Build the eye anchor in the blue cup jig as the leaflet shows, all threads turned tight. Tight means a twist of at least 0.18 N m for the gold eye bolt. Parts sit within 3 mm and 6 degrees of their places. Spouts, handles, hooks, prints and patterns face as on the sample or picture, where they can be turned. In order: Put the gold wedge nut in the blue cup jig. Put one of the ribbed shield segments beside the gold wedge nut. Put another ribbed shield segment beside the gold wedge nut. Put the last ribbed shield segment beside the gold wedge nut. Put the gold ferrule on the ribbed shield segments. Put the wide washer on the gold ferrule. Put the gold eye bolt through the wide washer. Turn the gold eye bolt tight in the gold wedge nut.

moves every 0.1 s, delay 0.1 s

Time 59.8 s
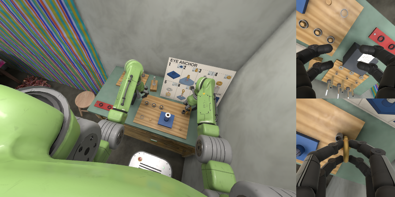C560 R571682338500600500599500513005t518491647i518512647m482511646r482489646e556615262 L483666350499600500402500479047t518532631i518469631m482469631r482531630e461617277

R499476498 L517506480510516498500
R493471496500499500500 L517505480513521498500
R484467493500498500500 L516504481515524499500
R470467489499496500500 L514504483516526500500
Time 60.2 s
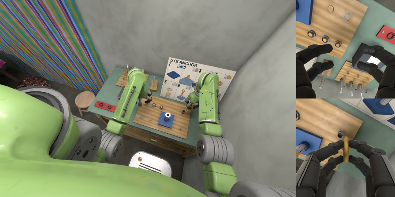C560 R570671337500600501599500514005t518491647i518512647m482511646r482489646e555611260 L490668343504599515400504504047t518532631i518469631m482469631r482531630e457624263

R458468485499494500500e487494488 L513504484516526501500e491508480
R450471482500493500500 L512503484517527503500
R447475480500492500500 L512503483518528504500
R447480480499493500500 L511503483519529507500
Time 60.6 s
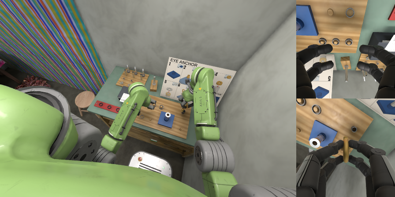C560 R555659332500600501598500521005t518491647i518512647m482511646r482489646e551608256 L495669338510594532407497537047t518532631i518469631m482469631r482531630e452627253

R449486481499494500500 L512504484519530509500
R461495486 L512505484520531512500
R476501491 L512506484521532514500
R489503495e498501499 L511506483522532517500e467506489
